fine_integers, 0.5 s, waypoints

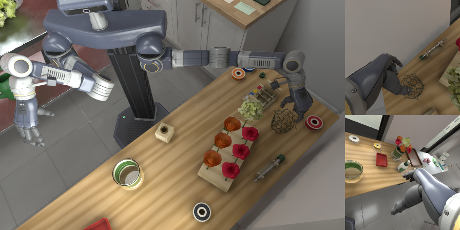R 481 -114 1234, 0 0 -100, 100 0 0, 96, tips 15 -12 123, 21 106 124, 4 106 125, -13 107 122, -28 104 102. L 276 819 1068, -2 -1 -100, -81 -59 2, 48, tips 15 -4 125, 15 -90 126, 6 -44 75, -10 -40 66, -22 -39 59. Base. Camera 776 408 1938, -47 -9 -88, -9 99 -6
48054,-11361,123383,-22209,-22213,46,9600,1493,-1203,12306,2112,10563,12425,394,10632,12533,-1255,10667,12163,-2816,10435,10224,27578,81868,106800,27796,-14212,-134,4797,1506,-377,12457,1518,-8979,12556,615,-4369,7474,-998,-4009,6580,-2154,-3898,5934,0,0,0

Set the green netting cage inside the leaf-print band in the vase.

48068,-11350,123375,-22209,-22216,30,9600,1492,-1200,12307,2112,10562,12425,393,10631,12533,-1256,10666,12164,-2816,10434,10224,24406,85084,102209,28841,-12600,-30,4822,1508,-349,12455,1521,-8997,12555,694,-4368,7434,-1000,-4015,6566,-2131,-3898,5925,-7,-2,-1
